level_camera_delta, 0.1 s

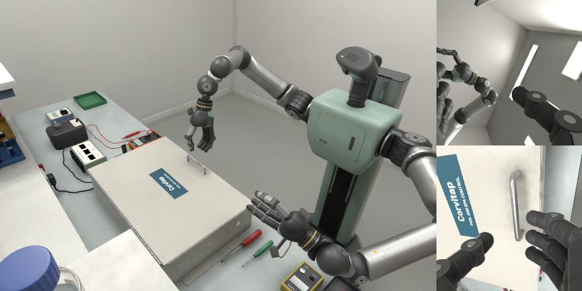R -83 648 925, -18 94 -29, 73 33 60, 35, tips 0 -27 145, 23 27 146, 0 26 146, -23 25 147. L 109 567 571, -74 -38 55, 3 -84 -54, 68, tips 0 12 144, 23 -75 146, 0 -74 147, -23 -73 147. Camera 874, 0 57 82, 100 1 0

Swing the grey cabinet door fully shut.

R500478500500500500499t500500500i500499500m500500500r500500500 L500500500500500500499t500500500i500500500m500500501r500500500
